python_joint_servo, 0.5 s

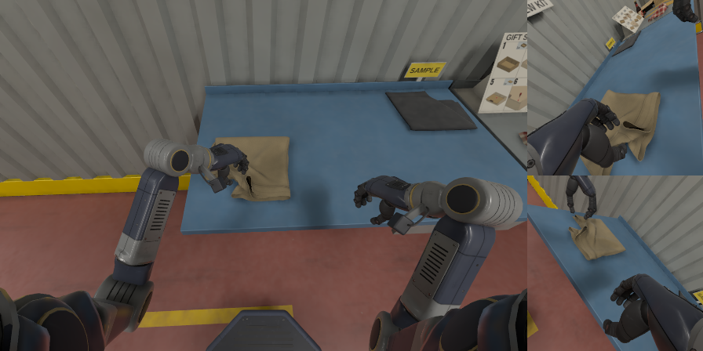R joints 49 13 -23 128 35 -110 -29, 374 -254 953, 0 0 -100, 91 41 0, 34, tips 15 22 124, 21 71 125, 4 71 125, -12 72 121, -27 74 109. L joints 29 26 -41 104 35 -79 -18, 501 80 928, 12 -10 -99, -73 66 -15, 34, tips 15 -22 124, 21 -71 126, 4 -71 126, -13 -72 122, -27 -74 109. Torso joints 593. Base. Head 0 53. Camera 107 0 1447, 61 0 -80, 0 -100 0
right.servo_j([0.856, 0.235, -0.398, 2.235, 0.609, -1.917, -0.503])
right.gripper.move(0.034)
right.move_thumb(0.015, 0.022, 0.124)
right.move_index(0.021, 0.071, 0.125)
right.move_middle(0.004, 0.071, 0.125)
right.move_ring(-0.012, 0.072, 0.121)
right.move_little(-0.027, 0.074, 0.109)
left.servo_j([0.498, 0.458, -0.716, 1.817, 0.616, -1.385, -0.318])
left.gripper.move(0.034)
left.move_thumb(0.015, -0.022, 0.124)
left.move_index(0.021, -0.071, 0.126)
left.move_middle(0.004, -0.071, 0.126)
left.move_ring(-0.013, -0.072, 0.122)
left.move_little(-0.027, -0.074, 0.109)
torso.move(0.593)
base.move(0.000, 0.000, 0.000)
head.move(0.001, 0.918)

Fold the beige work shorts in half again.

right.servo_j([0.857, 0.234, -0.398, 2.236, 0.609, -1.918, -0.503])
right.move_index(0.021, 0.072, 0.125)
left.servo_j([0.372, 0.651, -0.724, 1.617, 0.704, -1.440, -0.321])
left.move_middle(0.004, -0.072, 0.126)
head.move(0.002, 0.917)
